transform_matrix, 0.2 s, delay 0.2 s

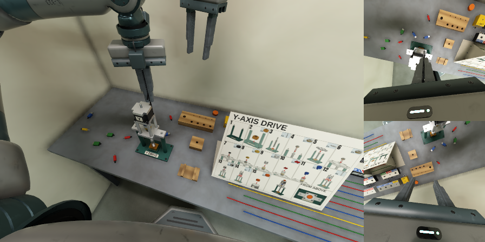R 625 32 1187, -1 0 -100, 57 82 0, 60. L 458 171 1106, 0 1 -100, 22 -98 -1, 3. Base. Head 9 50. Camera 132 13 1397, 63 10 -77, 15 -99 0
right matrix: -0.821 0.571 -0.007 0.625 0.571 0.821 0.004 0.032 0.008 0.000 -1.000 1.187; gripper: 0.060
left matrix: 0.975 0.222 -0.004 0.458 0.222 -0.975 0.005 0.171 -0.003 -0.006 -1.000 1.106; gripper: 0.003
base: 0.000 0.000 0.000
head: 0.151 0.872

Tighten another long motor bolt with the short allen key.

right matrix: -0.821 0.571 -0.006 0.625 0.571 0.821 0.004 0.032 0.008 0.000 -1.000 1.187
left matrix: 0.270 0.963 -0.004 0.457 0.963 -0.270 0.000 0.172 -0.001 -0.004 -1.000 1.106; gripper: 0.000
head: 0.151 0.870
